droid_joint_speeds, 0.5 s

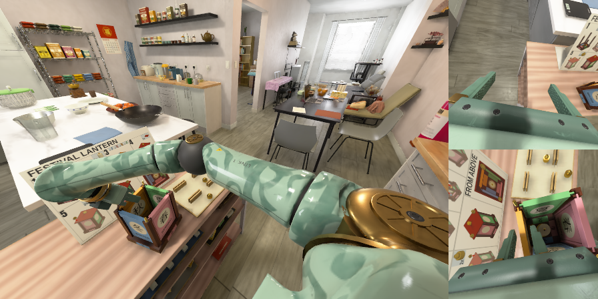R joints 94 2 -95 62 107 -124 -14, 597 -78 161, 24 -44 -86, -88 -47 -1, 30. L joints 29 80 -4 133 94 -94 -107, 466 372 293, 67 0 -74, 0 -100 1, 110. Torso joints 316. Base. Head -45 33. Camera 138 -63 572, 59 -59 -54, -71 -71 0

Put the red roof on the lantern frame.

[0.21, 0.13, 0.03, 0.16, 0.28, -0.20, 0.09, 0.73, 0.01, -0.01, -0.01, 0.00, 0.00, -0.01, 0.00, 0.00, 0.000, 0.000, 0.000, 0.000, 0.00, 0.00]
